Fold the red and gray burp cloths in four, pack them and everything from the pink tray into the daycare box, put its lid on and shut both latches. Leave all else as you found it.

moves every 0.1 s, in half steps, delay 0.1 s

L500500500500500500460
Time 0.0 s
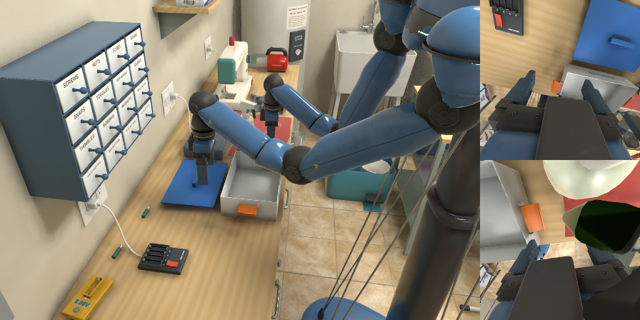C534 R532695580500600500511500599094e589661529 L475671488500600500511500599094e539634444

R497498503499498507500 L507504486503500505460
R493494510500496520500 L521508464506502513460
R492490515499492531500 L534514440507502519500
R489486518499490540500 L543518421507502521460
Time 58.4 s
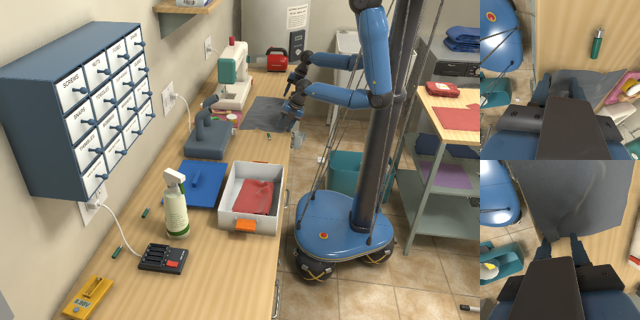C534 R567717730465594497408466517040e660653699 L551718642469594514407466517040e636654590

hold
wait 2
R502496499499500498504 L502494499500500500504
R508470498500500496500 L508468498500498496500
R514444498498504492500 L510442498498502492500
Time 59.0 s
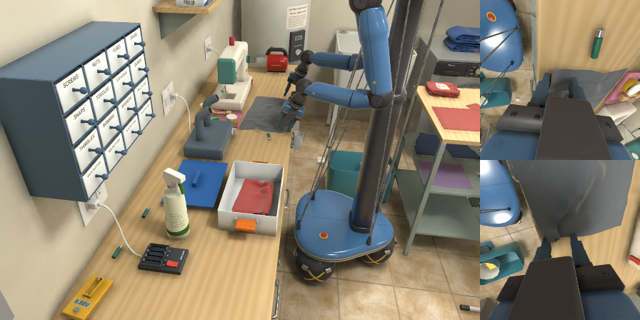C534 R567717730465594497407466517040e660653699 L551717642469594514407466517040e636654590

R519442493492520488500 L492440506494520492500
R523450487486540489500 L465450519487540491500
R530460475485552492500 L428460540482552491500
R537468461483556492500 L400468560481556491500
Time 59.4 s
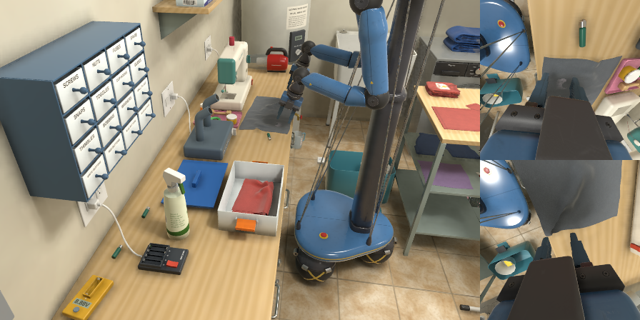C534 R571705728472596497409474533040e662653700 L550705644476596514409473532044e631656594

R534476445482556491500 L389474580481556493500
R527482435482556491500 L396478594483556492500
R516490429483558492500 L416484599485558492500
R504496428486562493500 L435490597486562493500
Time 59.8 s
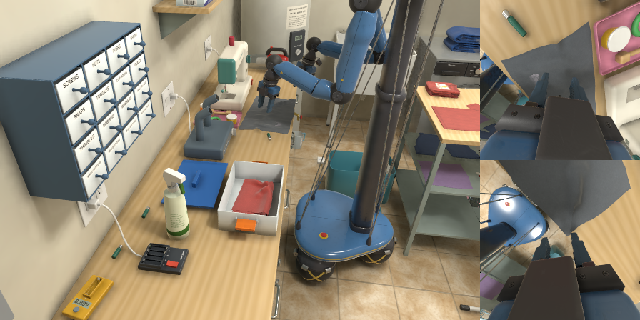C534 R579699716476597496431486571044e671649706 L527699660487599508431486571044e600658613

R491500429489562494500 L454496592489562496500
R480502432491562495500 L466500588494562496500
R464502433493566494500 L478502585495566498500
R453504431493568494500 L487504586495568498500
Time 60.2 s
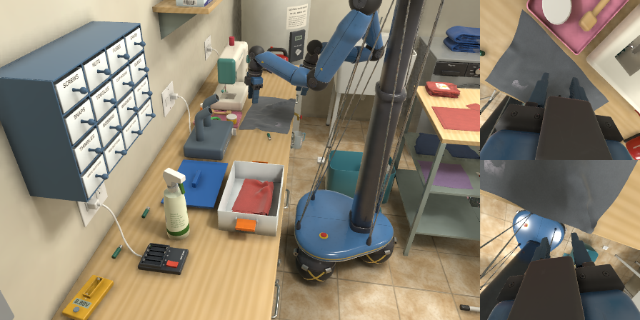C534 R577699701479598499471495596044e666651721 L515698681495600503471496596044e581650630

R454504444494558496500 L497504570496556495500
R463504462495542498500 L503502549497542497500
R479502479495524498500 L505502526500524500500
R494500492497508499500
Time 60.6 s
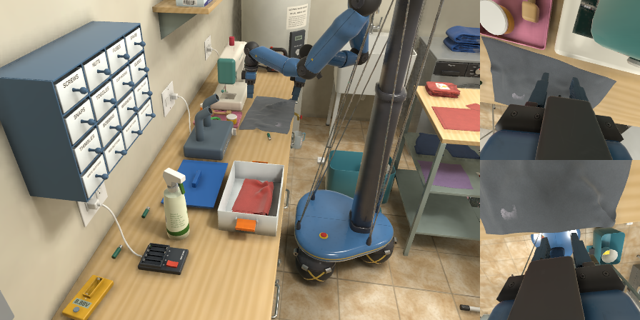C534 R569700690483598504511498599044e649657721 L514699696498600501511500599044e573643642

L502498499500500500500
hold
L500500500
hold
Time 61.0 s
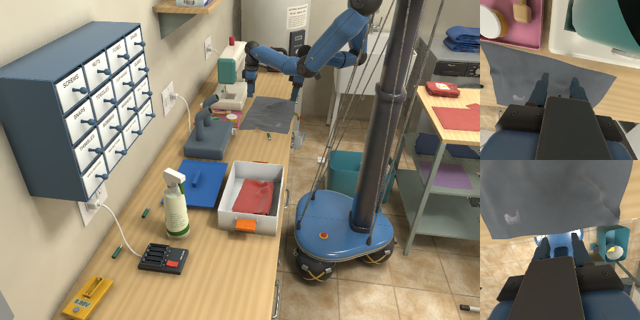C534 R567700688483599503518500598044e648657720 L514699698498600501518500598044e573642642

hold
R498522496500502500500 L501522497500502500500
R494546492 L504548494
R490566489499504503500 L505570491500504500500
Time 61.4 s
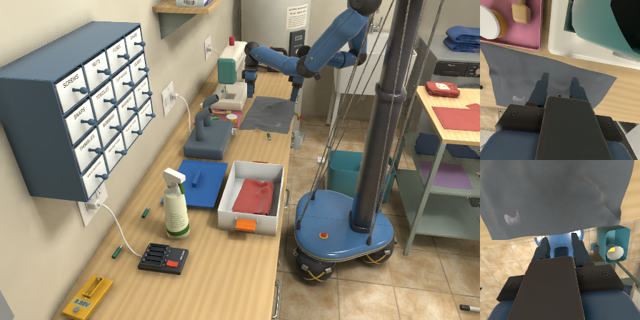C534 R567702688484599503518500598044e648657720 L514701698498600501518500598044e573642642

R490574487 L505580491
R494562492500502500500 L504566494500502500500
R497540497500502500500 L502544499
R499524498 L500526500
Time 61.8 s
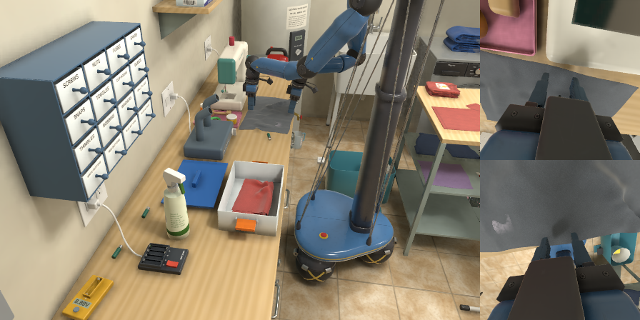C534 R565717686483598504520500598044e646657720 L515717696499600500520500598044e573642642

R502514499 L500514500
R502506499 L500504500
hold
hold
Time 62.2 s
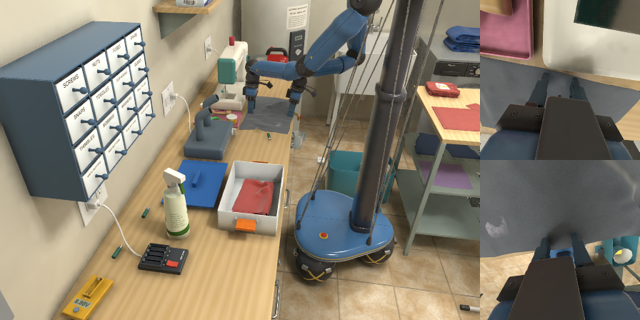C534 R565720686483598504521500598044e646657720 L515721696498600500520500598044e572641643

R503504501499500498490 L500504500500500500490
R503506501499498498490 L502504499500500500490
R503506501500498500490 L502504499500500500490
R503506501500500500490
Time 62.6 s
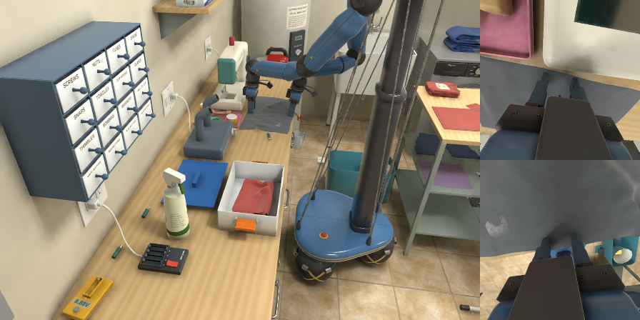C534 R565720686483598503520500598035e646657720 L515721696498600501520500598044e573642643

R501506502499500498490
R501506502499500498490 L502504499499500498490
R503506501502500499490 L502504499499500498490
R503506501500500500490 L500504500500500500490
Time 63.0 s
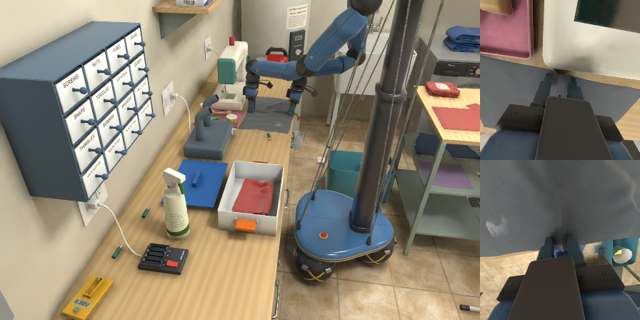C534 R565720686483599503520500598029e646657720 L515721696498600501520500598034e572642643

R501506502500500500490
R501506502500500500490 L502504499500500500490
R501506502500500500493 L502504499499500498490
L500504500499500498490
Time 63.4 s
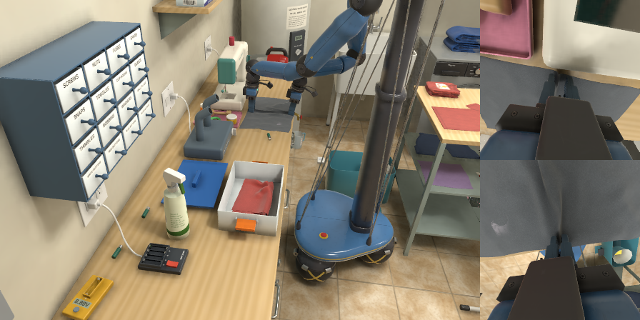C534 R565720686483598503520500598006e646657720 L516721696498600501520500598016e573642643

R501506502499500498495 L499504498500500500493
L499504498500500500494
hold
hold
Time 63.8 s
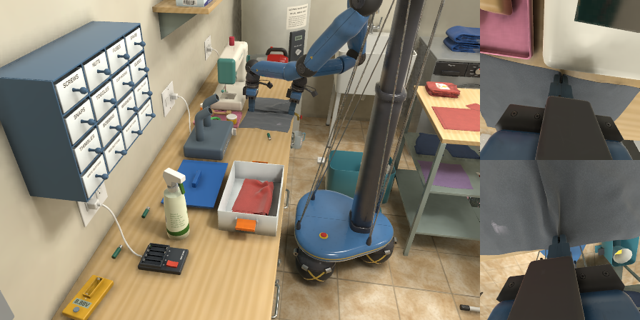C534 R565720686483599503520501598002e646657720 L515721696498600500520500598004e572642643

R495476503502498504500 L496476500502498504500
R487444506503494505500 L488444499502496508500
R485420509503492507500 L483418497501492513495
R484406514505488511500 L481404491503488516500
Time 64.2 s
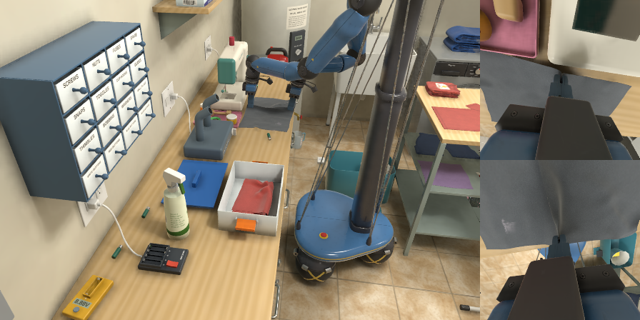C534 R563712687480598503517500598002e646657720 L514713696494600501518500598003e574643641

R486400522508474512500 L483398482507472515500
R487402533513458514500 L485400472510456513500
R485406544514450516500 L489406463512450512500
R482412552513448514500 L492412455512450512500
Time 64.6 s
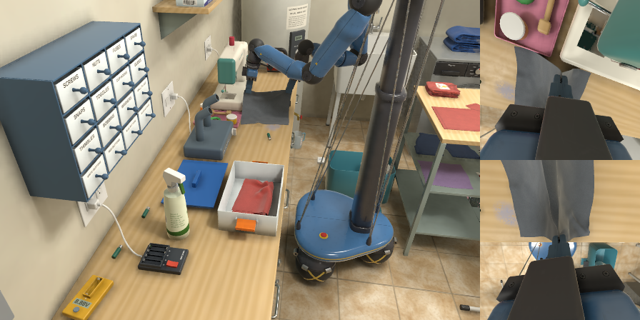C534 R560693691471596504498496600002e648657720 L510693692484599504499495600003e578647636

R474428554516450510500 L496428453513448509500
R464442552518450509500 L496442458515448508500
R454452548519448507500 L493452461518448505500
R444458546520450504500 L491460467519450502500
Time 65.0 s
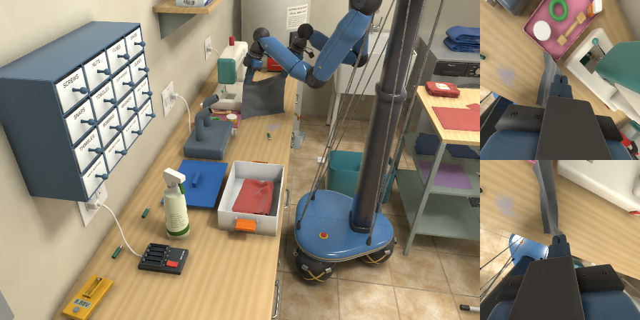C534 R554675704461592500457482588002e648657715 L509675682473596507457481589003e581650631

R432466545521450503500 L489466472521450501500
R425472543521450503500 L490470474521450501500
R421478539521450503500 L492478477521450501500
R419486535521450503500 L494488483522450501500
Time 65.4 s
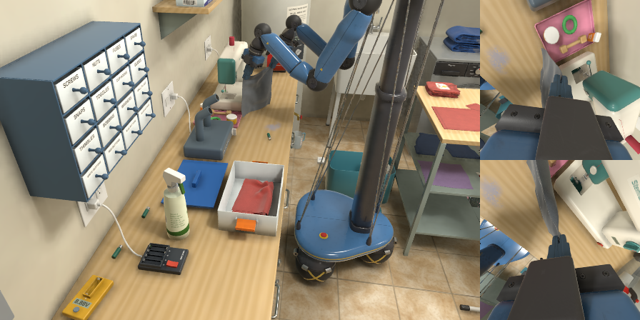C534 R538668714459591499428469562002e631659712 L507668675468594511428468562003e582651628

R415492531523450502500 L494494487522452501500
R415496526523454502500 L497498493522454501500
R430498519519462502500 L498500496520462500500
R449500513513472500500 L497500499513474500500
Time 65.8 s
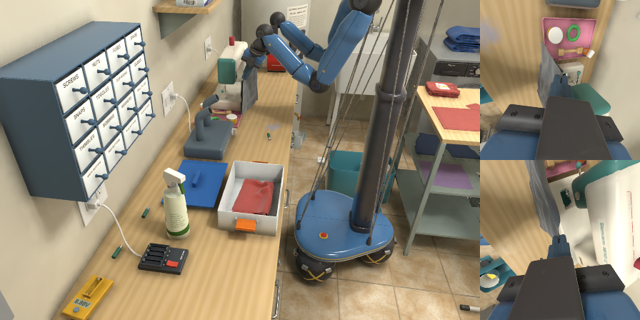C534 R520667720459591499412461526002e612657714 L506667673463592515412461526003e584653625

R474500505507486501500 L497500499507486501500
R494500501 L500498500
hold
R502498499
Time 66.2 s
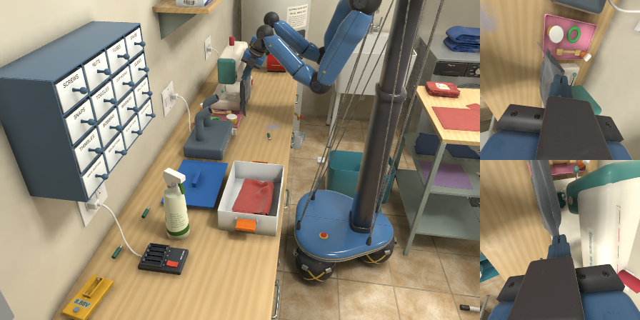C534 R514667722459591499410459516002e606655715 L505667673462591516410459516003e585653624

hold
hold
hold
R502502499 L502502499
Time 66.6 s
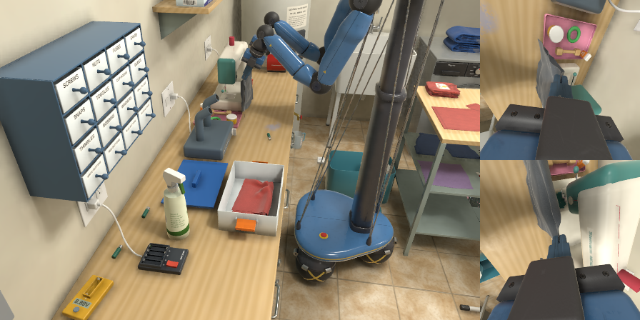C534 R514667721458591499410459516002e606655715 L505667673462591516410459517003e585653624

R514516498 L514516498
R529532495501498497500 L529532495501500497500
R541548494 L542546491
R551558492499500498500 L553556491
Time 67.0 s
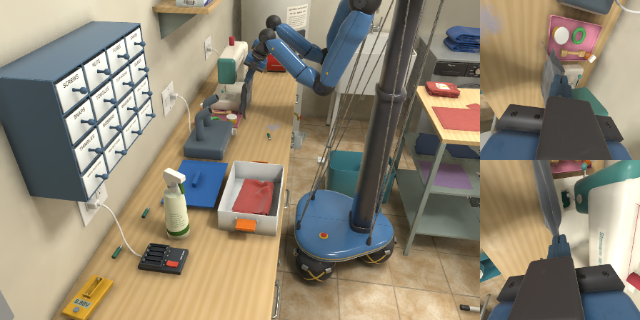C534 R518672721459591499410460516002e610656714 L509672672463591516410460516003e588654622

R559564490499500498500 L559562490499500498500
R561566489499500498500 L563564488500500496500
R564568490499500498500 L565568488
R567570489500500496500 L567572487501500497500
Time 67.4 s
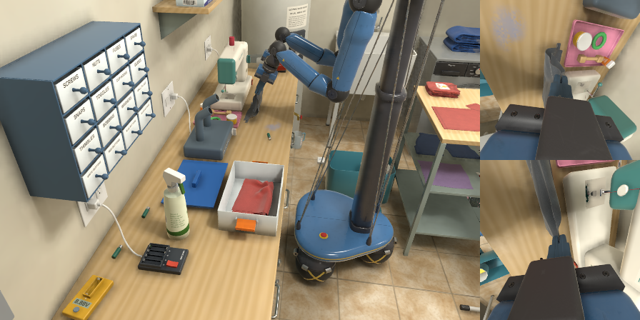C534 R531686719461592498409462516002e627659713 L523686670465592516409462517003e601658614

R569570488 L568572486498500496500
R569568488499500498500 L568568486
R567564489498500496500 L567564489501500497500
R563560488 L564560490500500496500
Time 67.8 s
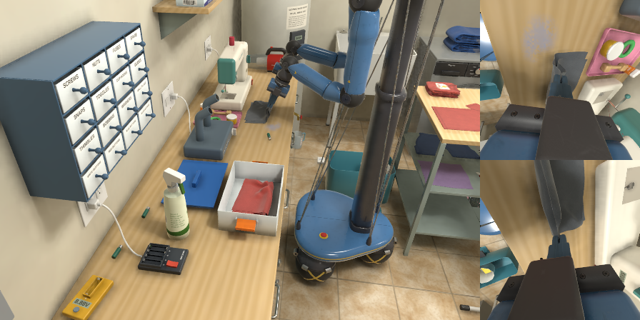C534 R547702716463593498408464517002e645658711 L538702667466593515408464517003e613659604

R559554490501500497500 L557554489
R553546491 L552546489
R545538492499498498500 L547538492501498497500
R541532494 L540532492
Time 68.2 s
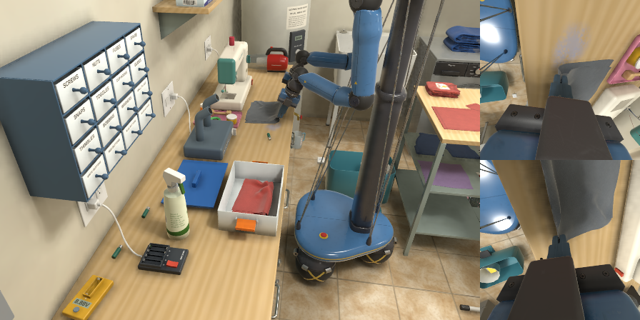C534 R559713714465594498408465516002e659655711 L550713665468593515408465517003e620658596

R531522495 L531522495
R520512495500500500538 L521512497500502500538
R511506499 L510506498
hold
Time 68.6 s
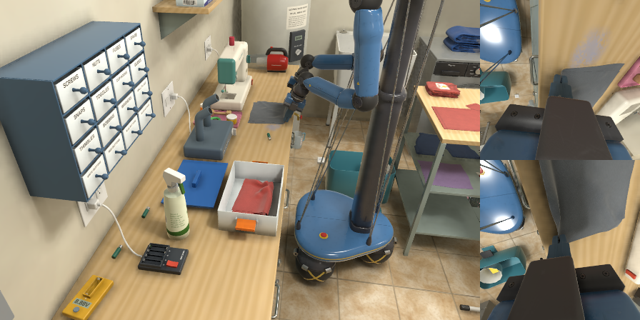C534 R565718713465594497407466516002e665652711 L556718664468594515408466517004e623657591

hold
hold
hold
hold
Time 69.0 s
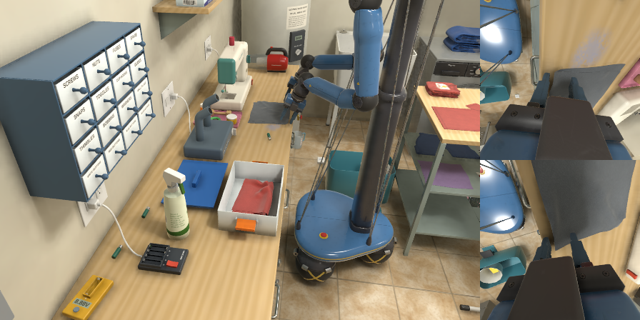C534 R565718713465594497407466516040e665652711 L556718663468594515408466517041e623657591

hold
R505470497500502496504 L508470498498498496504
R512442497498506492500 L511442499497502493500
R514442498491522491500 L496442502491520491500
R512456497484540490500 L474454505486540489500
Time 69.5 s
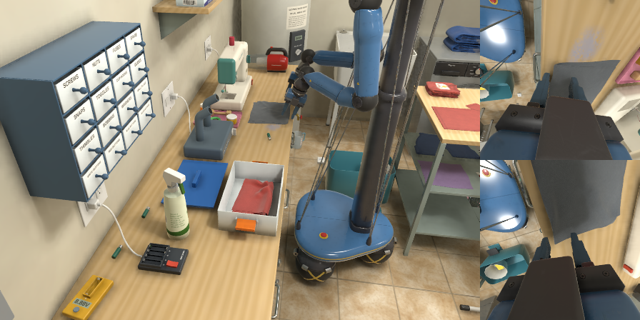C534 R567710713468595498407469521044e665652711 L558710663472595514407469520045e623657591

R512466492482552491500 L441464516483552488500
R513474485481558491500 L414472529482560489500
R512482474481562491500 L400480542481562491500
R509488467481562491500 L399486549481562491500
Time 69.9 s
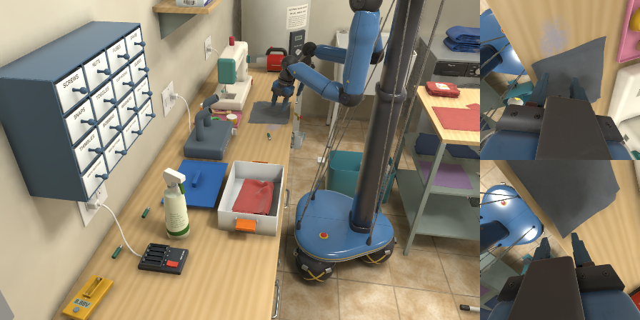C534 R570702710473596496422481560044e665652712 L543703668485598510422482559045e612659605

R504492461483562492500 L413490554483562492500
R500496456487564495500 L429494555489564494500
R493500452489564496500 L442498556491564495500
R489502452489564496500 L452500558494564496500
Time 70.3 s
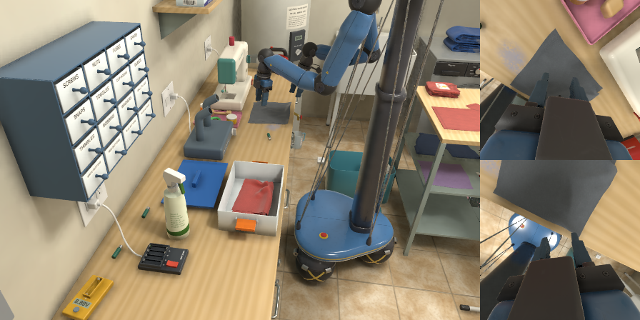C534 R570701701476597497459492591044e663653718 L525701680494600504458494591045e590655624

R481502449492564497500 L462502560494566496500
R475504450494562496500 L470504558494562496500
R477504460494552496500 L478504548497550497500
R480504472495538498500 L487502533498536496500
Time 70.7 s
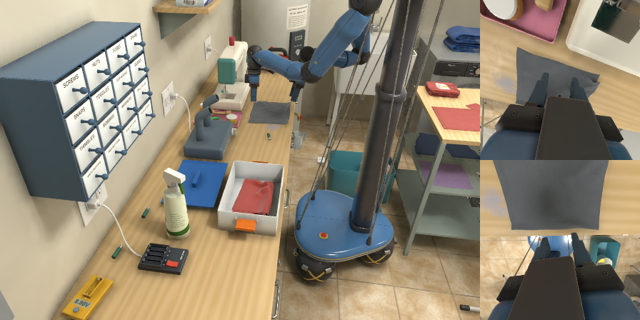C534 R566702690478598503505498600044e652656721 L517702693499600500505500600045e577646637

R491502485497520499500 L495500518499520498500
hold
R502498499
hold
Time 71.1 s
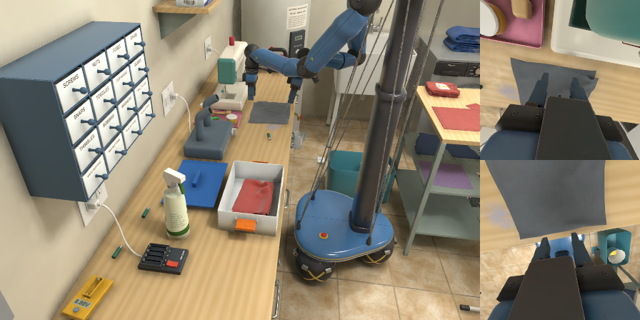C534 R564702687480598505518499598044e647657720 L515702696500600500518500598045e574643642

R498502501 L502504499
R495520503498498501500 L505520496500496500500
R490540502498494501500 L512540492500494500500
R486558504498492501500 L517558490501494502500
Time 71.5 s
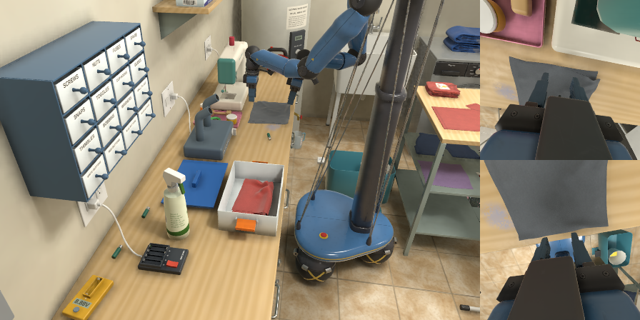C534 R563706688480598504517500599044e647657720 L516705696500600500516500599045e574643641

R486564504498492501500 L519568489501494502500
R491552504 L512556492
R496534502 L504536498502498499500
R500522500 L500522500
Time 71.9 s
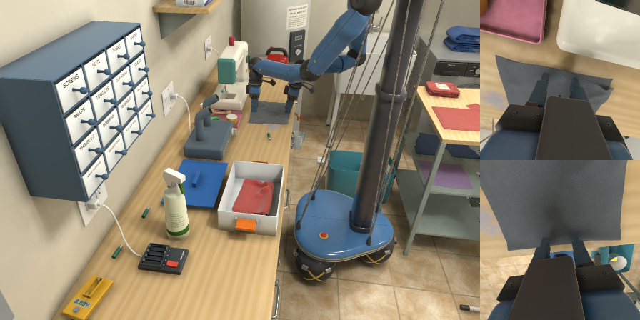C534 R561717689479598502513501599044e646657719 L520717694500600500512500599045e577645639

R500514500 L500514500
L504506500
L508504498
L514504496500500500500
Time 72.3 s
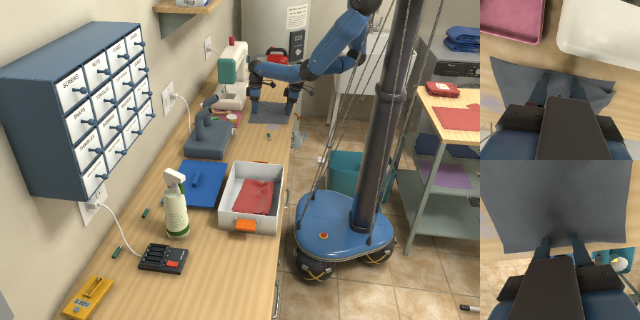C534 R561720689479598502513501599044e646657719 L520720694500600501512499599045e576645640

L520504495
L522504496
L522504496
L518502496
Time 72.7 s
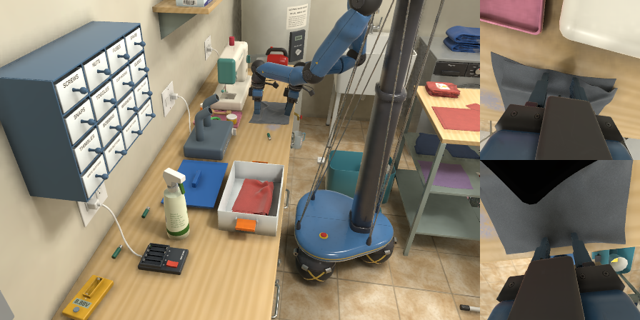C534 R561720689479598502513501599044e646657719 L523720693499600501512499599045e579647638

L512498497
L505488497
L499478498
L487468501
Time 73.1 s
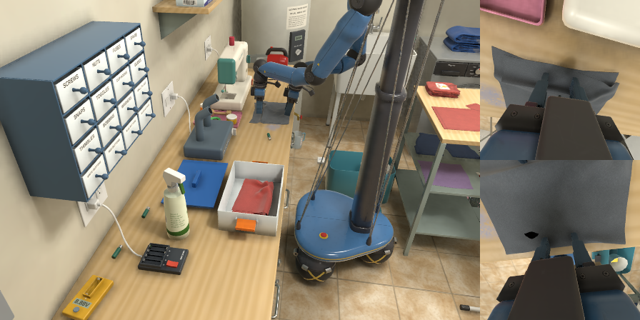C534 R561720689479598502513501599044e646657719 L525719693500600501512499599045e581648636

L478462504
L472466506
L470476507
L478486504
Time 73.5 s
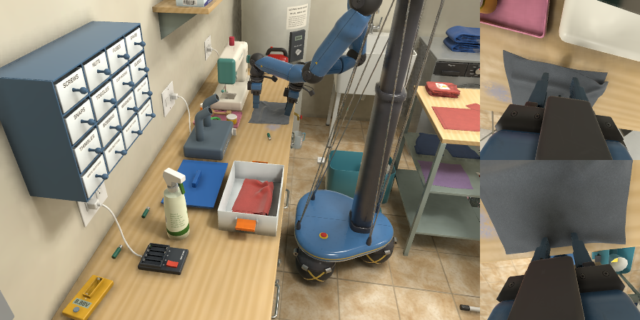C534 R561720689479598502513501599044e646657719 L520711694500600501512499599045e579647638

L486490502
L494496501
hold
hold
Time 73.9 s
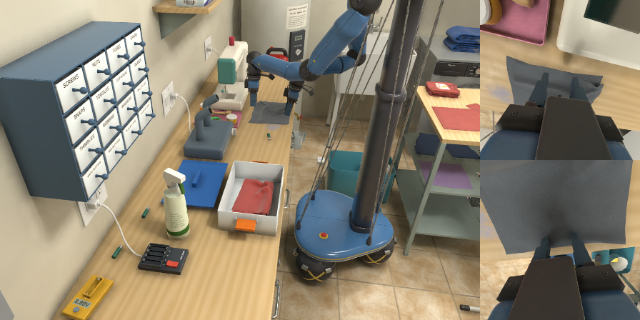C534 R561720689479598502513501599044e646657719 L518710694500600501512499599045e576645639

L504502498500478500500
L507506497500456500500
L511508495500438500500
L513510494500426500500
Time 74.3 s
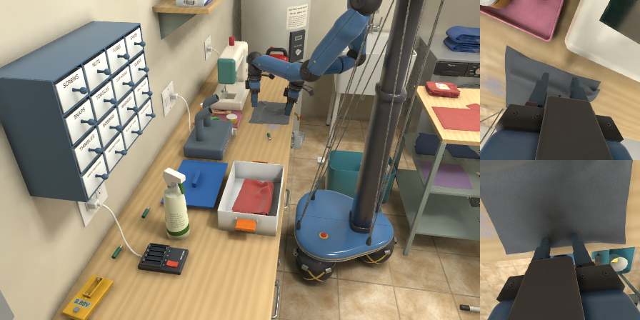C534 R561720689479598502513501599044e646657719 L519711694500600500489499599045e577645639

L515510493500420500500
L515510495500418500500
L515510495500420500500
L515510493500420500500
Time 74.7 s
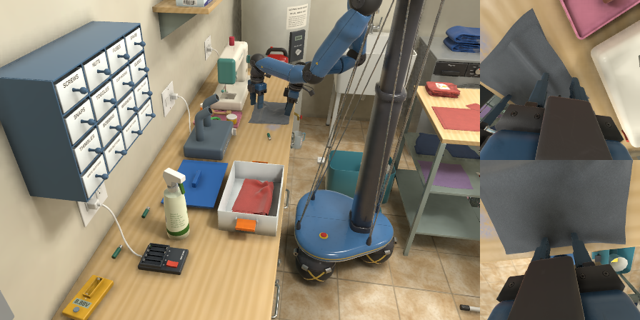C534 R561720689479598502513501599044e646657719 L522713692500600500434500575045e579647637

L513510494500418500500
L509514496500424500500
L509522496500446500500
L507528497500470500500
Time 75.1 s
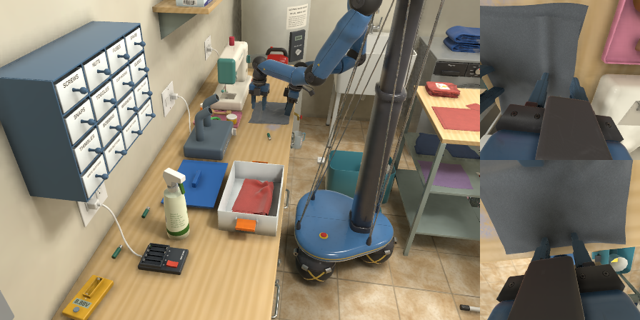C534 R561720689479598502513501599044e646657719 L525716691499600500403500526045e581649636

L504526498500488500500
L502518499
L500508500
hold
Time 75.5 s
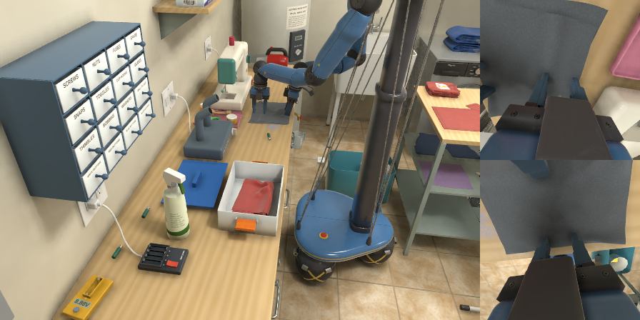C534 R561720689479598502513501599044e646657719 L525720691499600500401499517044e582649636

hold
L500506500499502498490
L500506500499502498490
L502508499499500498490
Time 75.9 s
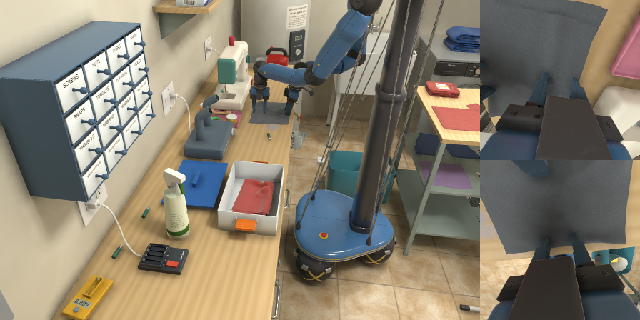C534 R561720688479598502513501599044e646657719 L525721691499600500402499518044e582649636

hold
L502508499499502498490
L502508499499502498490
L504508498499500498490
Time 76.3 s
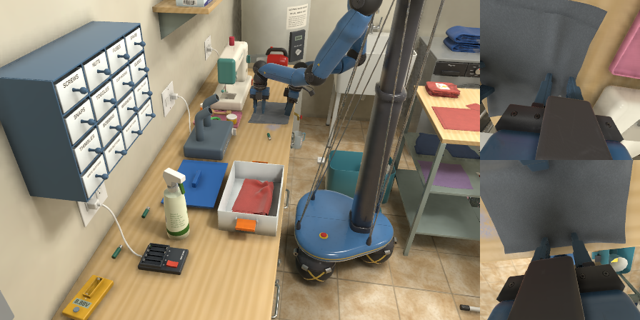C534 R561720688479598502513501599044e646657719 L525721691499600500402499518031e581648636

L504508498499500498490
R500502500 L503508497498502496490
L503508497500502496492
L503508497501500497494
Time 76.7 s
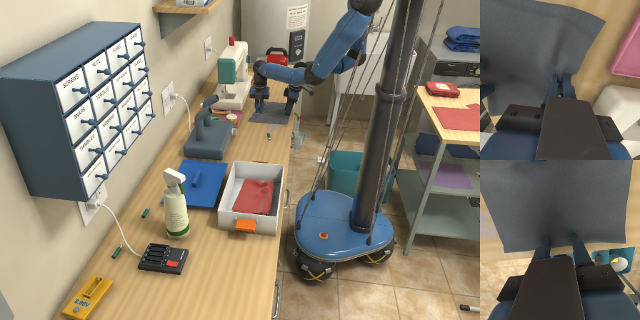C534 R561720688479598502513501599044e646657719 L525720691500600500402500518007e581648636

hold
hold
hold
L508502494497500499490
L512496492497500499539
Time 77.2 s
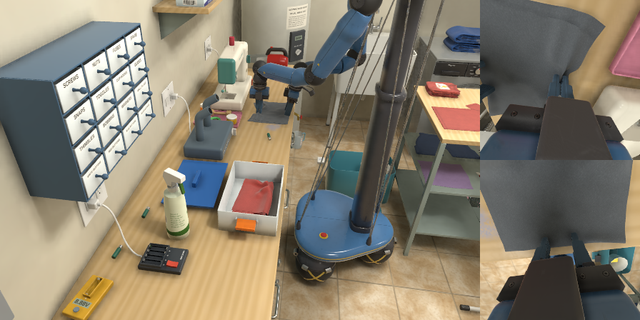C534 R561720688479598502513501599044e646657719 L525720691500600500402500518005e581648636

L509494496
hold
hold
hold
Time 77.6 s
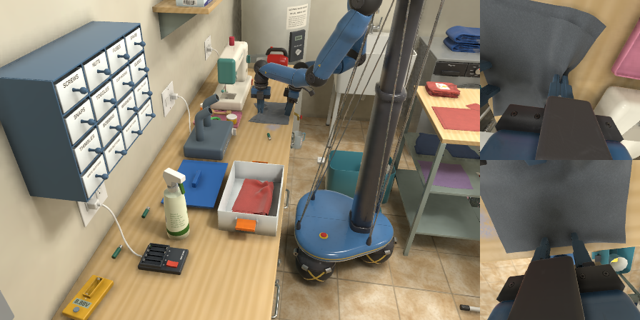C534 R561720688479598502513501599044e646657719 L527720690501600499402501518005e583649635

hold
hold
hold
hold
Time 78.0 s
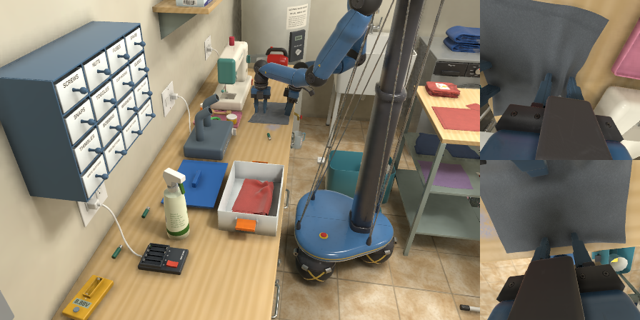C534 R561720688479598502513501599044e646657719 L527720690501600499402501518040e582649635

hold
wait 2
L500496500
L496480502500506500500
L493464503500518500500
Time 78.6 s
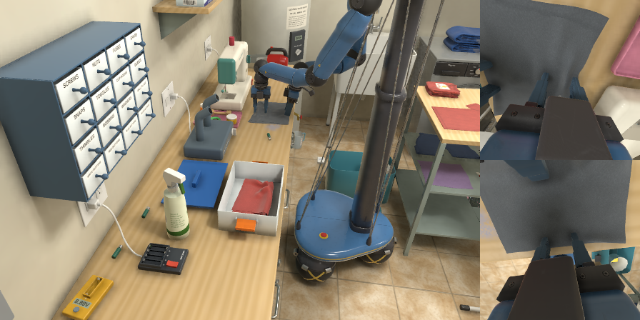C534 R561720688479598502513501599044e646657719 L527719690501600499402501518045e582649635

L489468505500544500500
L488482503500570500500
L486488504502582499500
L485490505502584499500
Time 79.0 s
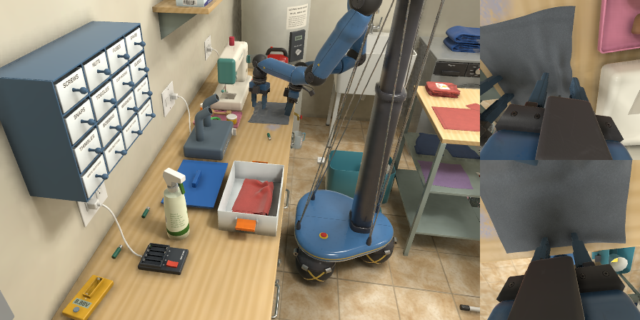C534 R561720688479598502513501599044e646657719 L525713691500600499413500549045e581649636

L485490507500584500500
L484490508500584500500
L484490508500584500500
L485490507500580500500
